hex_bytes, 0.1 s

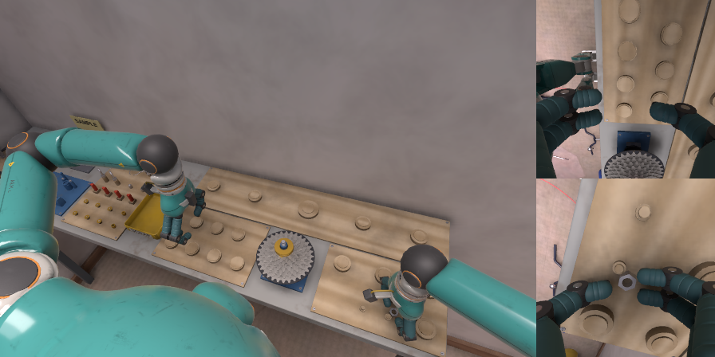R 204 742 240, -1 100 2, -8 -2 100, 23, tips 0 -22 129, 12 19 130, -12 19 130. L -245 609 413, -2 100 0, 37 1 93, 45, tips 0 32 130, 12 -30 131, -12 -31 131. Base. Camera 749, -8 74 66, 99 10 0

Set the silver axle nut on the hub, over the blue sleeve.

804802826800800800D0B800800800800800800800800800800800800800800800A38800800800800800800800800800800800800
